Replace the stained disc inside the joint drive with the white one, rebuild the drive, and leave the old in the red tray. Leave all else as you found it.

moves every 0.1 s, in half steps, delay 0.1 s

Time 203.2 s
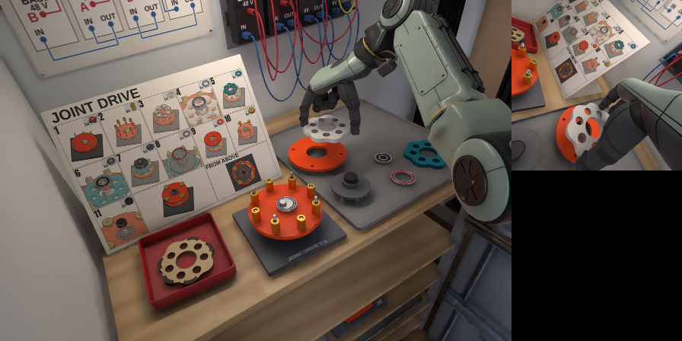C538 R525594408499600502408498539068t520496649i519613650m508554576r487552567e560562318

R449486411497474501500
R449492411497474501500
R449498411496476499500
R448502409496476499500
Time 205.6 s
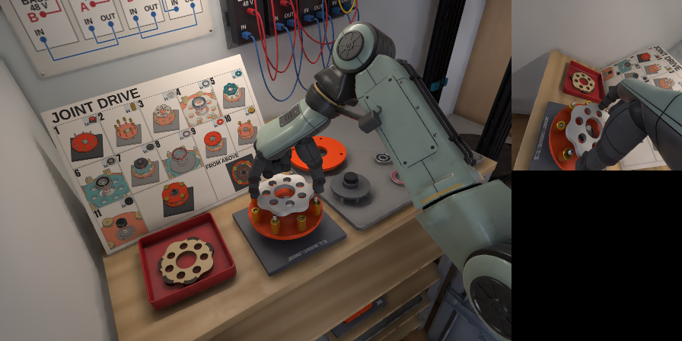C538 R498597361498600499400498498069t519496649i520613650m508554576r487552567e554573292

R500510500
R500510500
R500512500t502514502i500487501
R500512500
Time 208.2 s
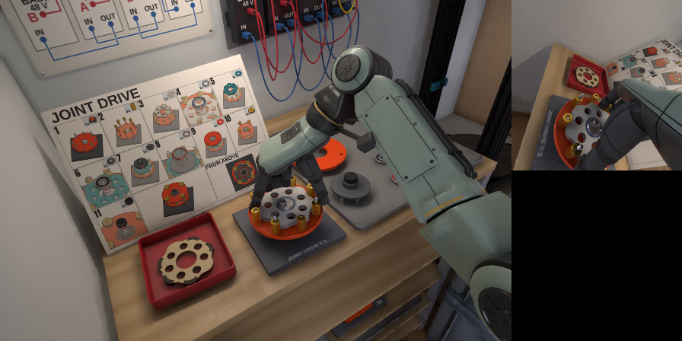C538 R498605361498600500400498498082t520485647i520620650m508553582r487549574e555574289

Rt500502501m500500506r500500504
hold
Rm500500502
Rr500500501
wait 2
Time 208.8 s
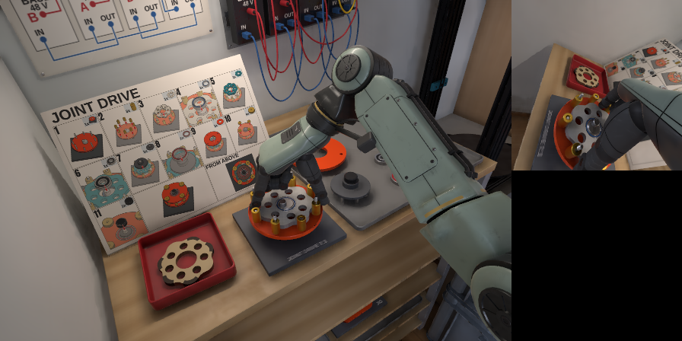C538 R498605361498600500400498498081t520486647i520620650m508553589r487549580e555574289

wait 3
R500494500
R500486500
R500474500
R500464500
R500456500
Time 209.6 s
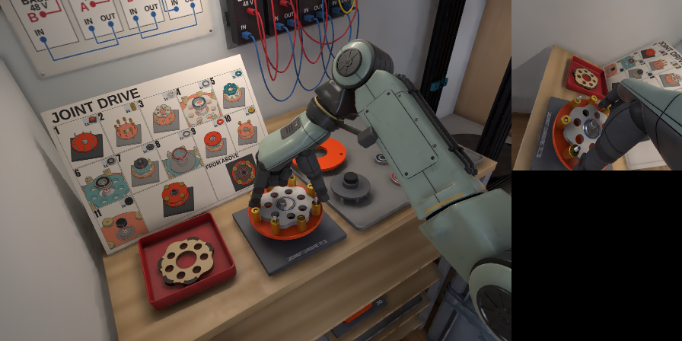C538 R498602361498600500400498498081t520486647i520620650m508553589r487549580e555574290

R500448500t500504501i500501500
R510458508500506500500t500509501i500498500
R527478522500518500500t500511501i500494500
R542494533500528500500t500511500i500491500
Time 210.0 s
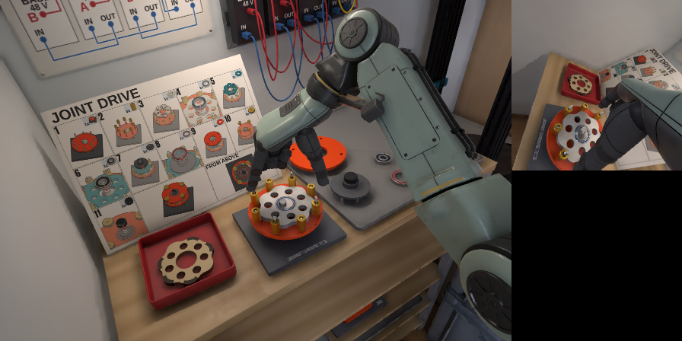C538 R499592362498600500400498500076t520491648i520619650m508553589r487549580e554573293

R551500538500532500500t499510500i499491500
R554502539500534500500t499510500i499491500
R554500541500536500500t500509499i500490498
R554500541501536498500t500510493i500490492
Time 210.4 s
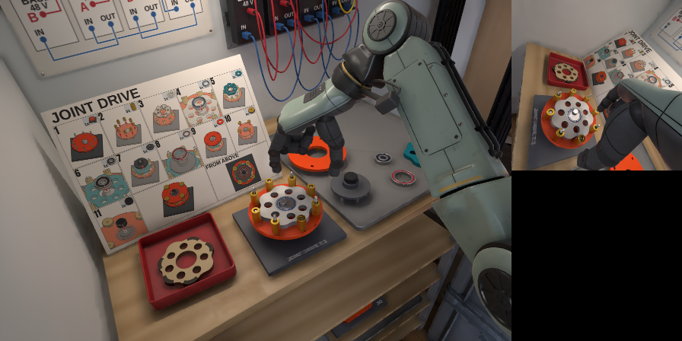C538 R509591370497600500403497523056t519505649i519607650m508553589r487549580e557573292

R552500541503534499500t501512485i501491487
R552500541503534499500t502510484i502492484
R554502541500534500500t501505490i501496492
R552504541500534500500t501503494i501497496
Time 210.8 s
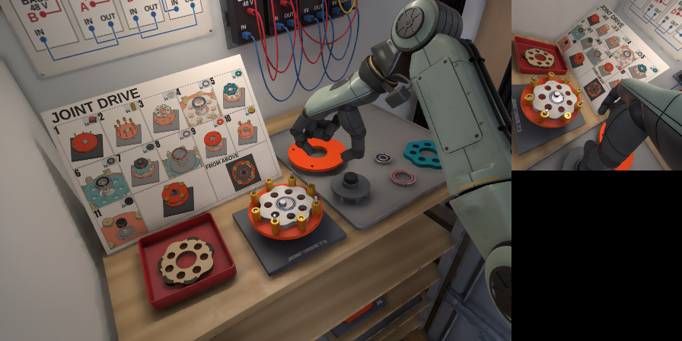C538 R521591379498600501413498548034t521520635i521593636m508553589r487549580e560573292

R552508539503536499500i501498497
R551514538503536499500
R549520537501534498500t501500499
R549524537501534498500t500500499
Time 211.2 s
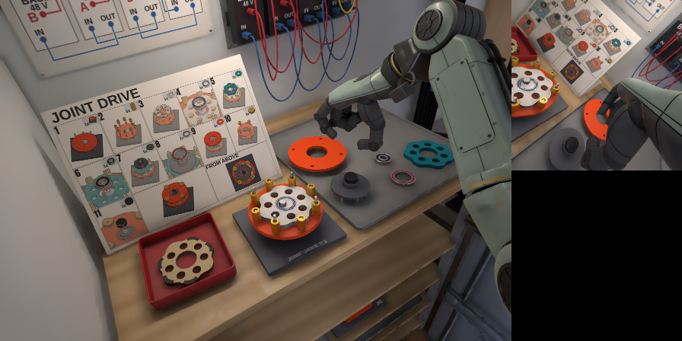C538 R533593388498600502429497570029t522523629i522589631m508553589r487549580e562573291

R548526539503536499500
R549526537503536499500
R549526537503534499500
R549526537501534498500t500500501
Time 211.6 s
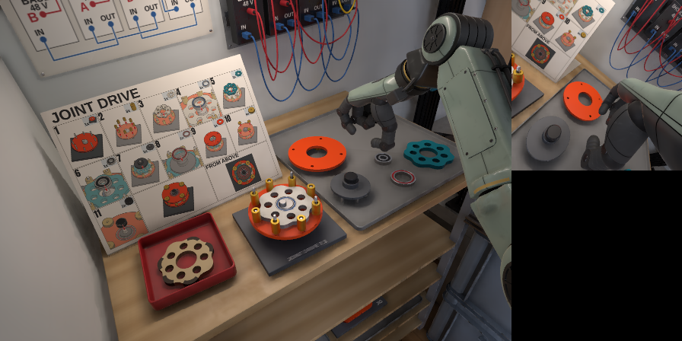C538 R544599396498600502450497587029t522523628i522589630m508553589r487549580e563574291

R549526537501536498500
R543530535503536499500
R539536530503534499500
R528538522503530499500
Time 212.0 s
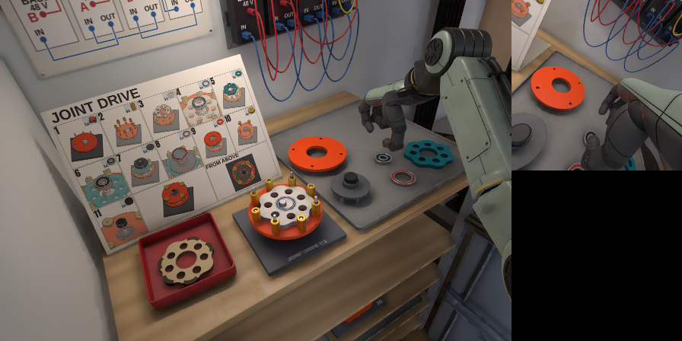C538 R554605404499600502475497597029t522523629i522589630m508553589r487549580e564573293

R515534513503524499500
R504524506501514498500
hold
hold
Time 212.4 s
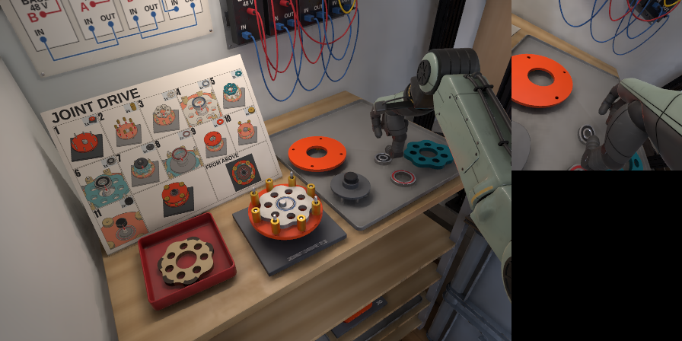C538 R559612408500600503493497600029t522523629i522589630m508553589r487549580e564573292

hold
R501520498
R501538498500502500500
R499542497
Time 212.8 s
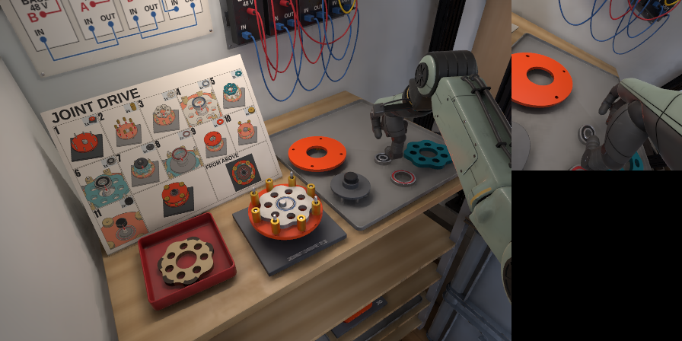C538 R559614408500600503493497600029t522523629i522589630m508553589r487549580e564573292

R498536499
R500528500
R500518500
hold
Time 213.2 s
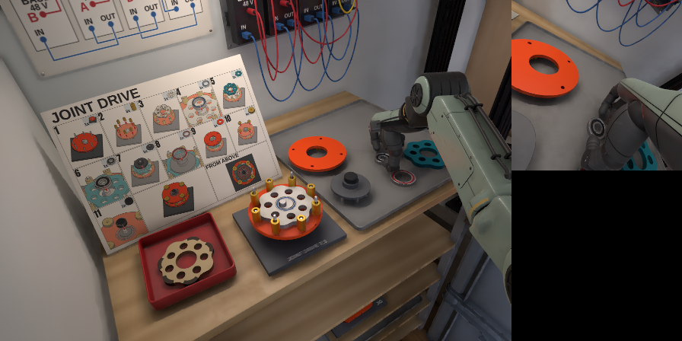C538 R558622408500600503494497600029t522523629i522589630m508553589r487549580e563574291

R501502498
Rt501502499i500498500
Rt500505499i500495500
Rt500505500
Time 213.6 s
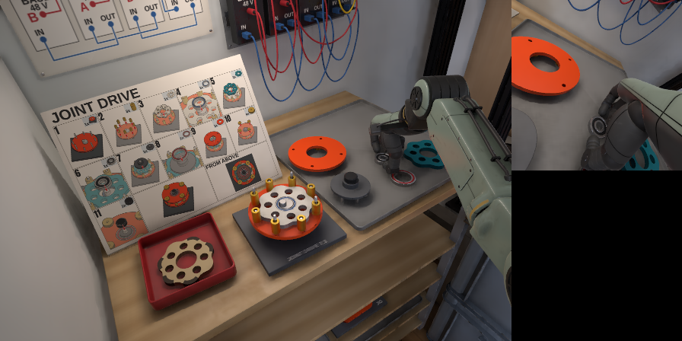C538 R559622407500600503494497600027t522524629i522588630m508553589r487549580e563574290

Rt500505500i500495500
Ri500495500
Rt500503500i500495500
Rt500499500i500499500
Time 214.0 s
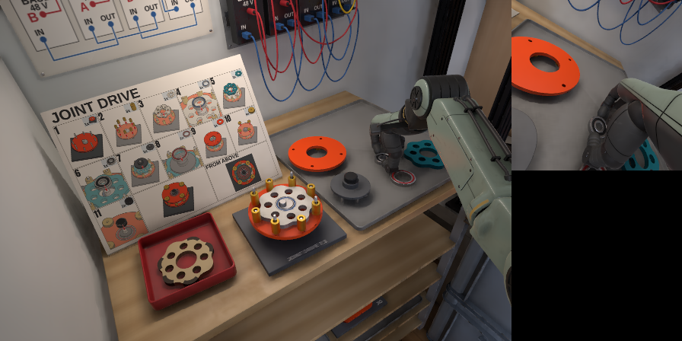C538 R559622408500600503494497600020t522529629i523582631m508553589r487549580e563574290

Rt500500499i500498499r500500499
Rt501503499i501496498m500500496r500500496
R500502500
Rt501505499i501494498m500500496r500500496
Rm500500496r500500497
Rm500500496r500500497
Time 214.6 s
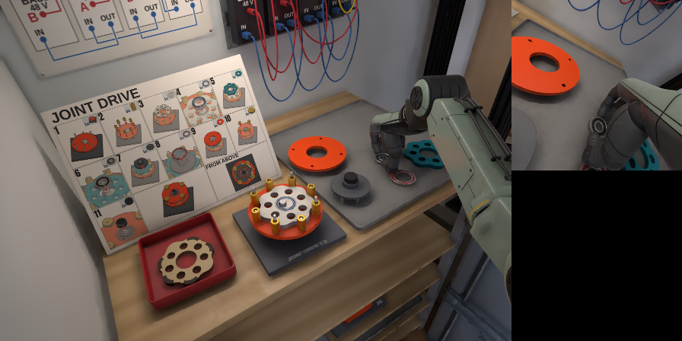C538 R559622408500600503494497600020t523529629i523582630m508553585r487549576e563574291

Rm500500496r500500497
Rm500500496r500501497
R500500500
R500492500t500504498m500500497r500501497
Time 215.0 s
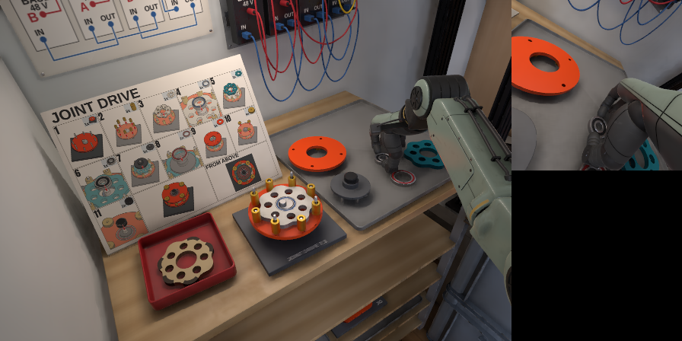C538 R559622408500600503494497600020t523529629i523582630m508553580r487549572e563574290

R500482500
R499466502m500501498r500501498
R496454499
R485446489m500501499r500502499
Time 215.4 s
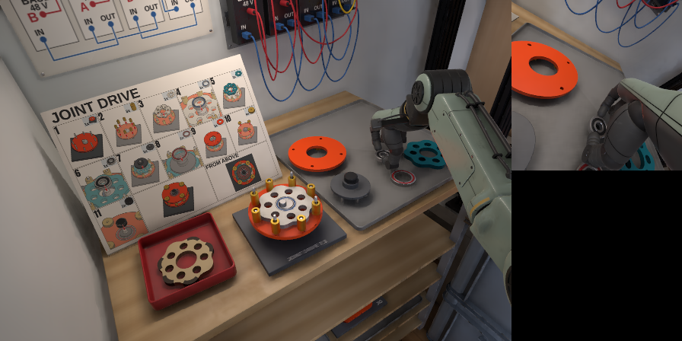C538 R559619408500600503494497600020t523529629i523582630m508553577r487550569e563574291

R468444477
R446452461
R427460446
R419464439
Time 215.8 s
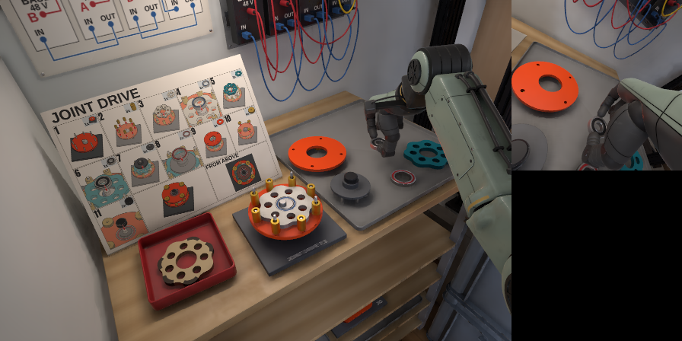C538 R552607403500600504494496600020t523529629i523582630m508554576r487552568e562574288

R419466439
R419468439
R419468439
R417472439
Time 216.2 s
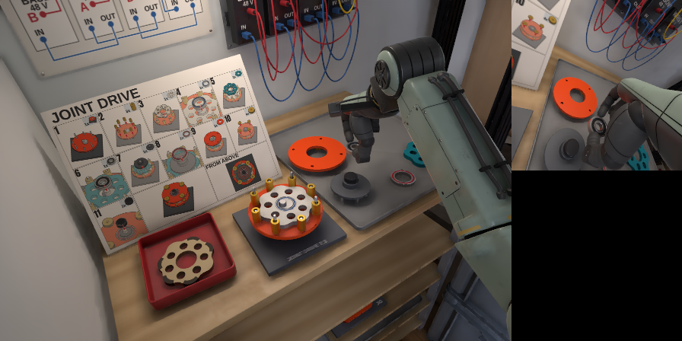C538 R534599389500600504494496600020t523529629i523582630m508554576r487552568e559576280

R417480439
R415492438
R413498437499498502500
R414504435
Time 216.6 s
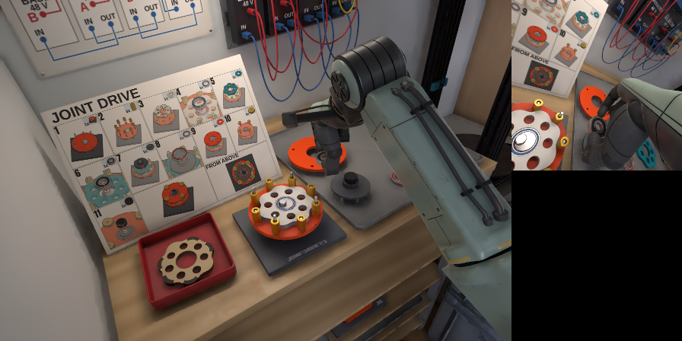C538 R516595376500600504494496600020t523529629i523582630m508554576r487552568e558576275

R419504439
R434504451
R451502465
R475502481
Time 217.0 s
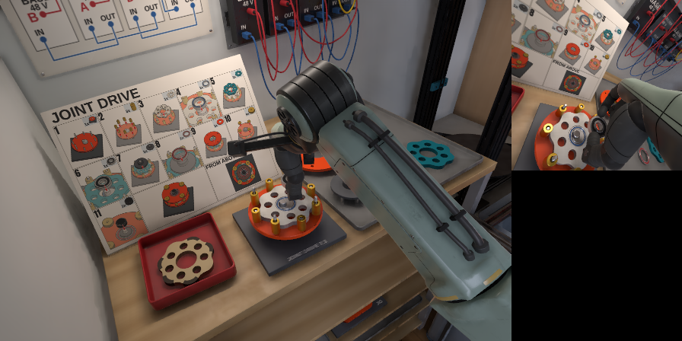C538 R499596363500600504494496600020t523529629i523582630m508554576r487552568e557576272

hold
R500500500
hold
hold
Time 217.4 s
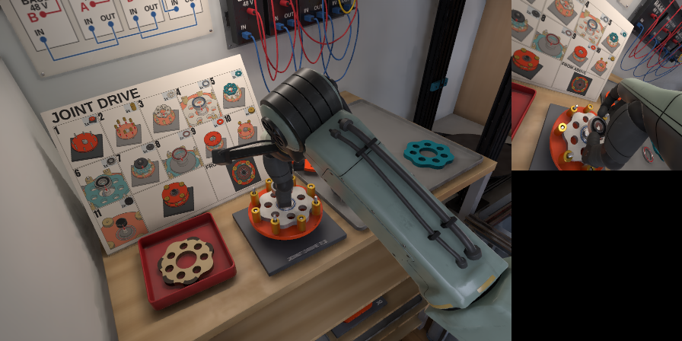C538 R496596360500600504493496600020t523529629i523582630m508554576r487552568e557576272

R500504500
R500510500
R500512500
R498510499
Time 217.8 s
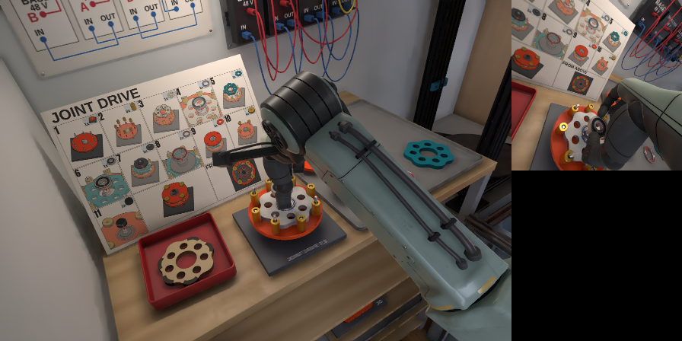C538 R496597360500600503493497600020t523529629i523582630m508554576r487552568e557576272

R498510499t499504498
R500510500
R500510500
R500510500
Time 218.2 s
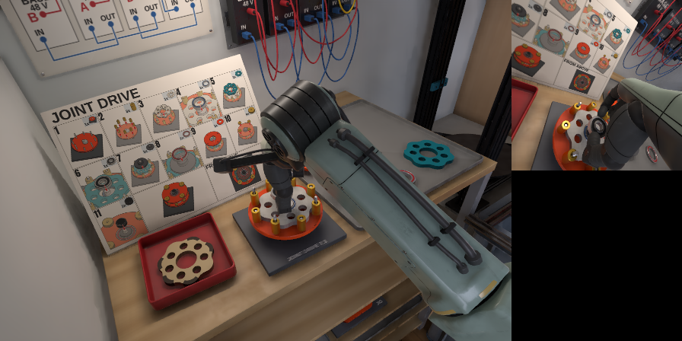C538 R496600360500600503493497600020t522529629i523582631m508554576r487552568e557576271

R501512498
R500512500
R500510500
R500510500
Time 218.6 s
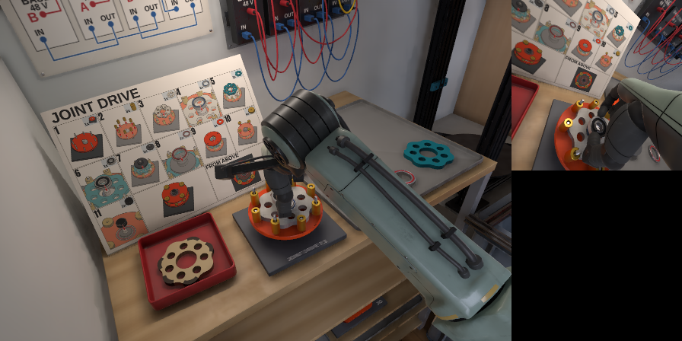C538 R495602360500600503493497600020t522529629i523582631m508554576r487552568e558577271

R500510500
R500510500
R502512501
R503512499
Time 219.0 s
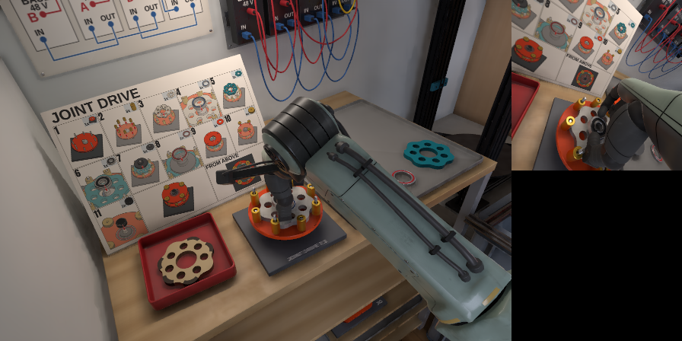C538 R495605360500600503493497600020t522529629i523582631m508554576r487552568e559577270

R501508498
R500504500
hold
R500500500
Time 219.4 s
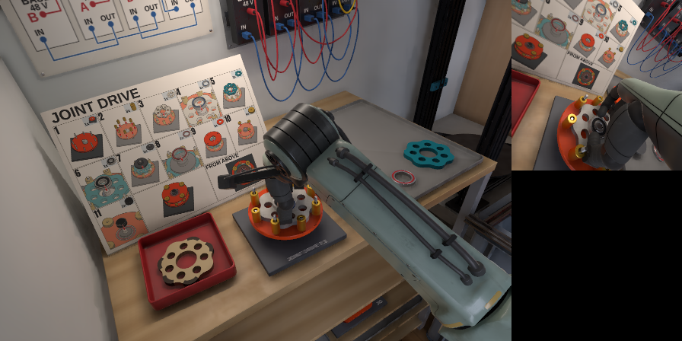C538 R496606360500600503493497600020t522529629i523582631m508554576r487552568e559577269

hold
Rt500503499i501496499
Rt500501500i500499500
Rt500499500i500501500
hold
Rt500498500i500502500
Rt500498500
Rt500496500i499504500
Rt500495500i499505500m500499505r500498504
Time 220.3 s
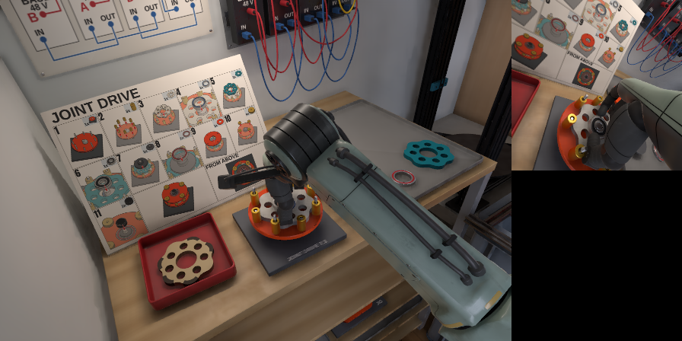C538 R496606360500600503493497600023t522527629i523584631m508554576r487552568e559577269

Rm500499507r500497507
Rm500500507r500497508
R500498500m500500507r500499506
R500492500m500499506r500500505
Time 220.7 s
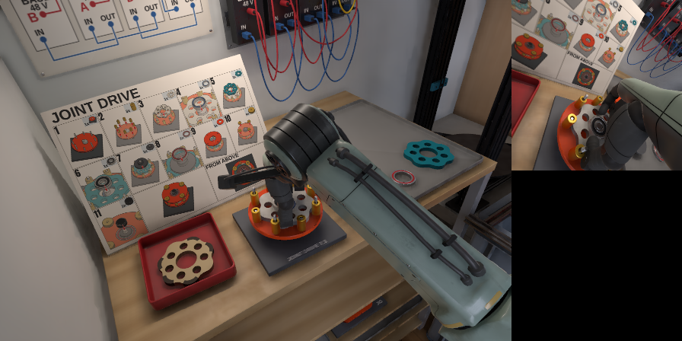C538 R496606360500600503493497600030t522522629i522589631m508553583r487549574e559577269

R500484500t500501500m500499505r500500503
R500474500
R500468500
R500462500
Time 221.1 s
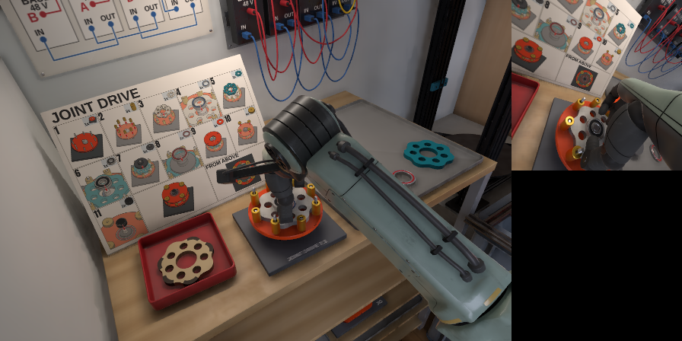C538 R496603360500600504493496600029t522523629i522589631m508552589r487549579e559577270

R500460500t499497505i499503504
R500466500t496493511i498507510
R507474504498502499500t496491515i498506513r500500501
R534480520498504499500t499491513i499509513
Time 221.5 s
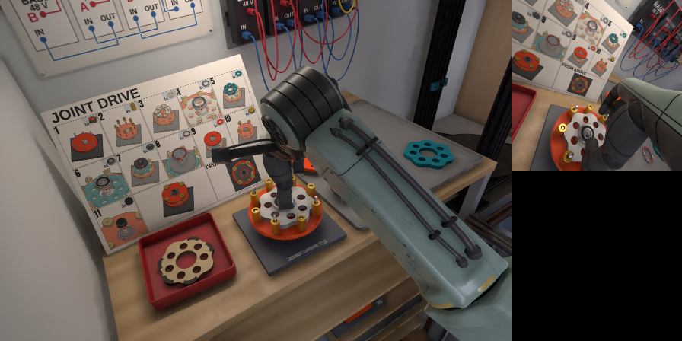C538 R496595360499600504493496600034t521520635i521593636m508552589r487549579e556576272

R561484533500506500500t502490508i500507508
R578492543500510500500t502491504i500511504
R589498549500512500500t502489501i500511501
R593500550500512500500t502488501i500512501
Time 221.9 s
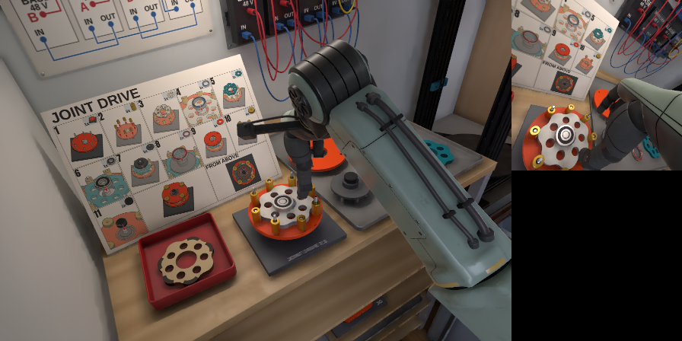C538 R507591366499600503498497600053t520507648i520605649m508552589r487549580e557576274

R591500549501510498500t500488500i500511500
R591504549501510498500t498489499i500510499
R591508549501512498500t498492498i500507498
R591514549501512498500t499495499
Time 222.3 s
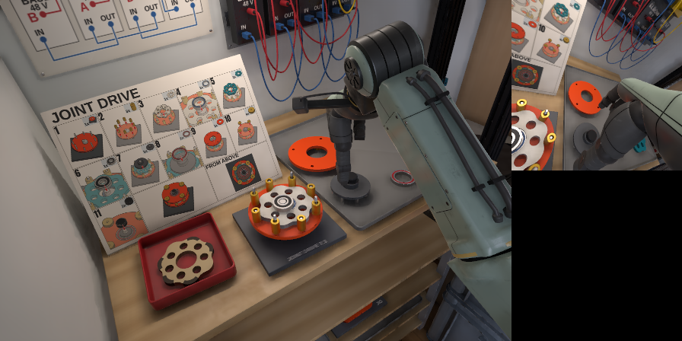C538 R528592378499600502506498600076t521492649i519622649m508552589r487549580e559576276

R590518551501512498500
R589522549501512498500
R589526549501510498500
R589526549503510499500
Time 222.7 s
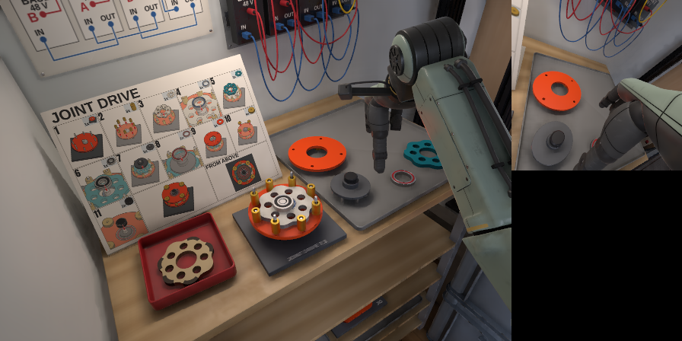C538 R548596389500600502515499599081t520487647i519622649m508552589r487549580e561576280

R589526549503512499500
R587524548501512498500
R587524548501512498500
R587526550501512498500
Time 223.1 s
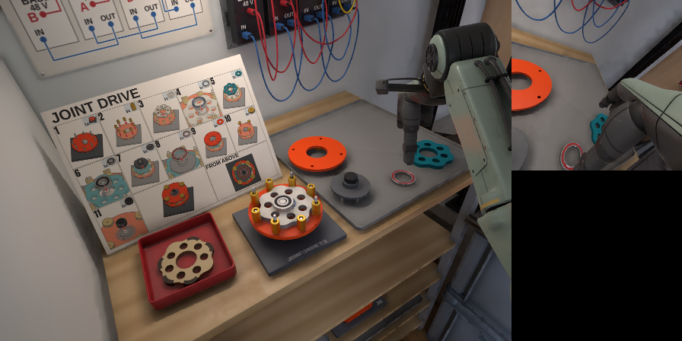C538 R568601399500600501523499597081t520487647i519622649m508552589r487549580e563574287

R580528546503510499500
R557532532503508499500
R532532517501506498500
R512518508
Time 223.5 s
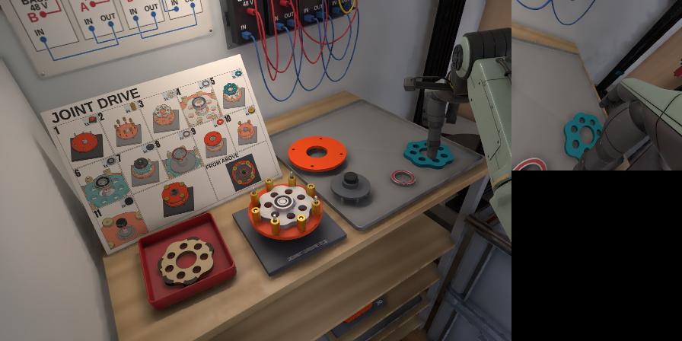C538 R585608408500600501530499595081t520487647i519622649m508552589r487549580e567572295

hold
hold
R498500499
hold
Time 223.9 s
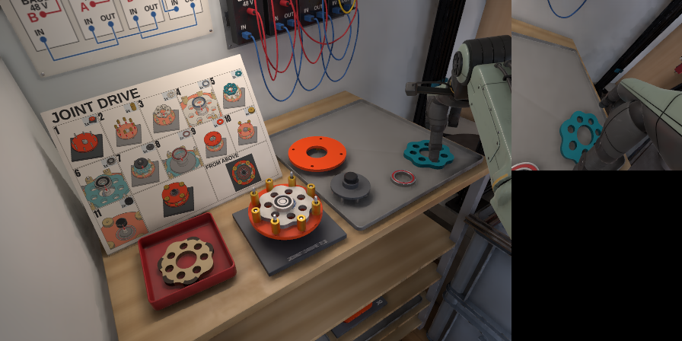C538 R586610410501600501531499595081t520487647i519622649m508552589r487549580e568572296

hold
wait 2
R499516502
R501530503
R502534501
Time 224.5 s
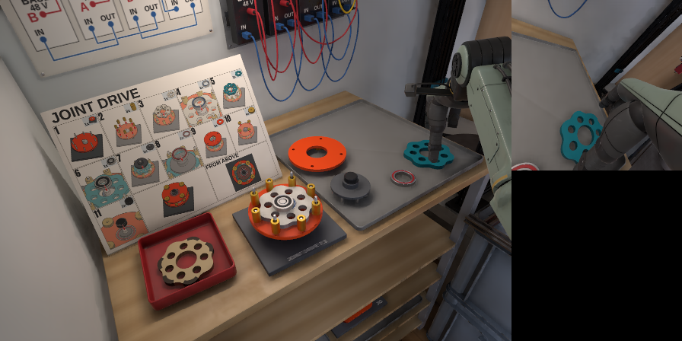C538 R586611410501600502531498595081t520487647i519622649m508552589r487549580e568572296

R500528500502500501500
R500522500
R500514500
hold
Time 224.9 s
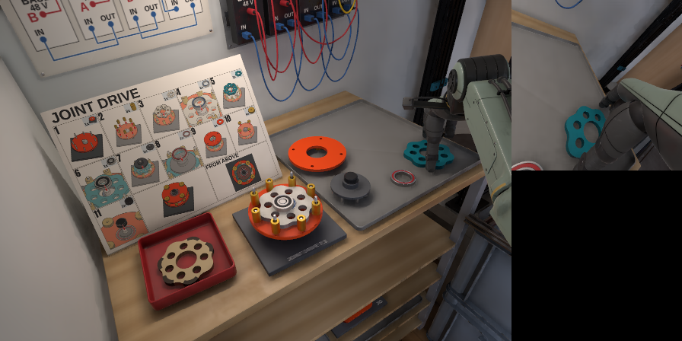C538 R586618410500600502531498595081t520487647i519622649m508552589r487549580e568573295

hold
Rt500506501i500498500
Rt500509501i500495500
Rt500509501i500496500
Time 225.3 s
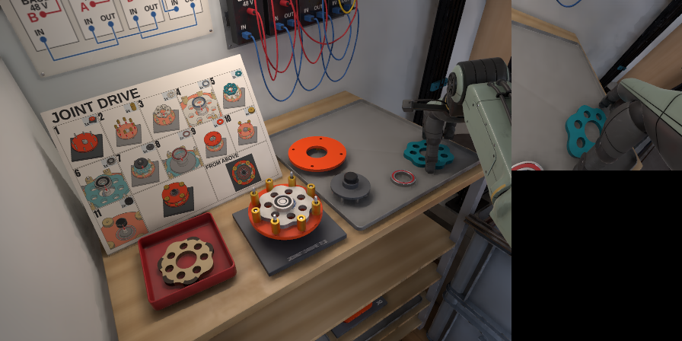C538 R586619410500600502531498595079t520488648i519620650m508552589r487549580e568573294

R500502500t500507500i500501499
Rt500503501i500505499
Rt500508502i501500500m500500498r500500498
Rt500513502i500494501m500499496r500500496
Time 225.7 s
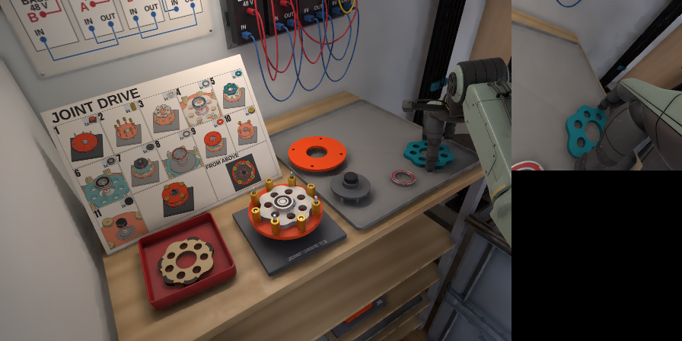C538 R586618410500600502531498595071t520494648i520616651m508552589r487549580e568573294

R500502500t500515502i500491502
Ri500492502m500500496r500500496
Ri500491501m500500496r500500497
Rm500500496r500500497
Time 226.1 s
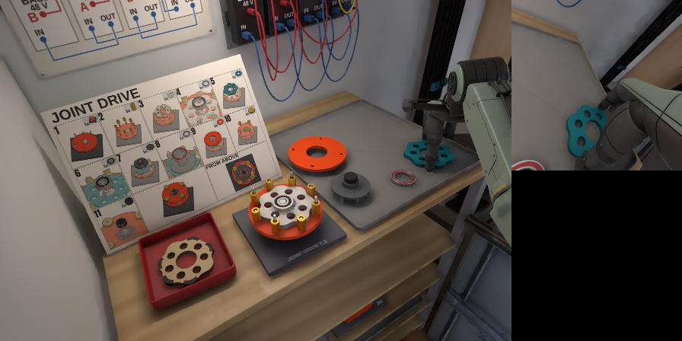C538 R586618410500600502531498595067t519497649i520615651m508552584r487549575e568573294

Rm500500496r500500497
Rt500514501m500500496r500501497
Rm500500496r500501497
R500492500
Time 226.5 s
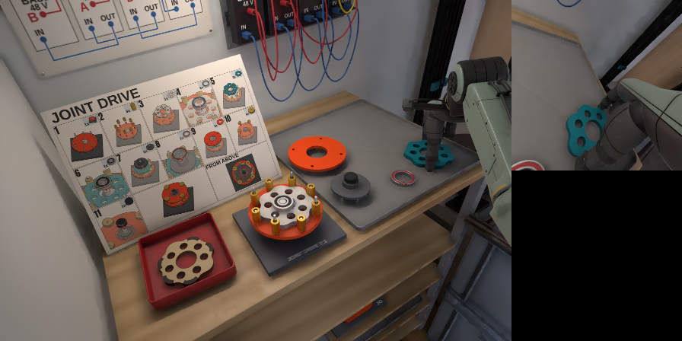C538 R586618410500600501531499595067t520497649i520614651m508552579r487549571e568572295

R499482502i500490501m500501498r500501497
R501468503
R500458500501498498500
R491454495500488500500i501488502m500501499r500501499
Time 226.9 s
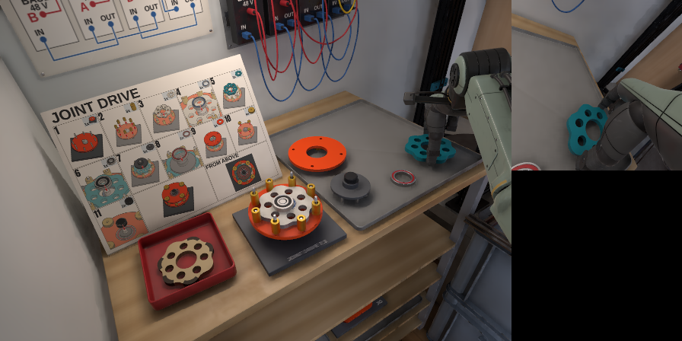C538 R586613410501600502531498595067t519498649i519616650m508553576r487551568e568572295

R479458489500478500500
R465468480500470500500
R452476473500466500500
R443480468500466500500
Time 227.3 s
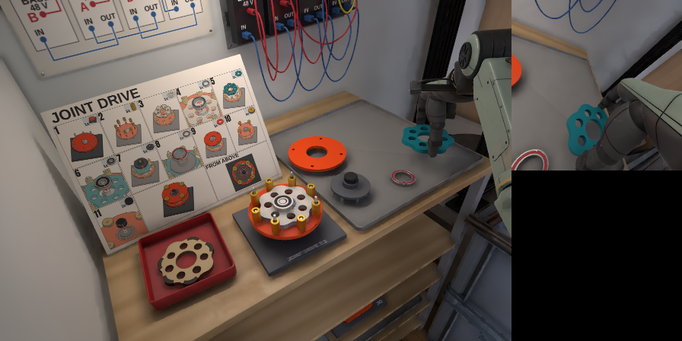C538 R580605407501600503513497599067t519498649i520616651m508554576r487551567e568573294

R441482468499466502500
R441482470497464501500
R441484470497464501500
R441484468499464502500
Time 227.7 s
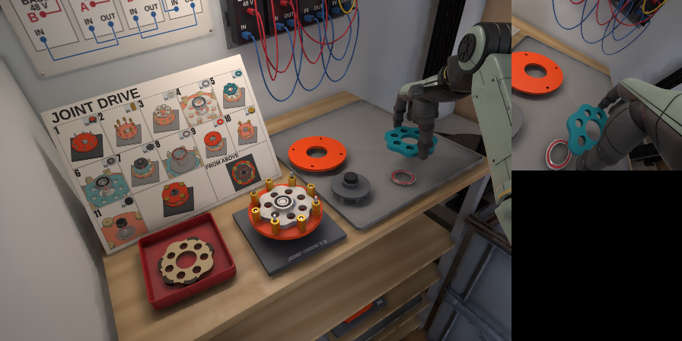C538 R567601400501600502486498599067t519498649i520616651m508554576r487551567e566574289

R441482468499466502500
R441482468497466501500
R441482468497464501500
R441484468499464502500
